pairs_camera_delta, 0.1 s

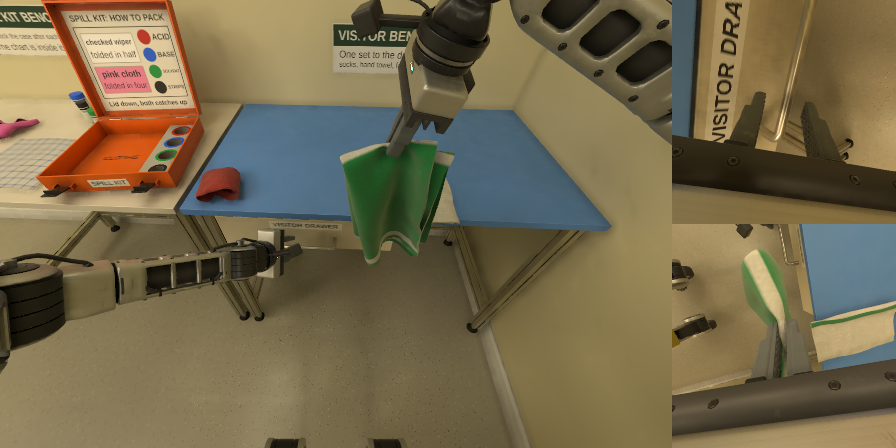R 85 -115 382, -19 48 85, 5 -87 50, 7. L -126 63 725, 30 -6 95, -4 100 7, 38. Base. Head 0 48. Camera 1294, 0 -67 -74

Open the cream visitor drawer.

R: position x=+0 y=+0 z=+0 rotation rx=+0.0 ry=-0.1 rz=-0.2 grip=-3 | L: position x=+4 y=-1 z=+13 grip=-18
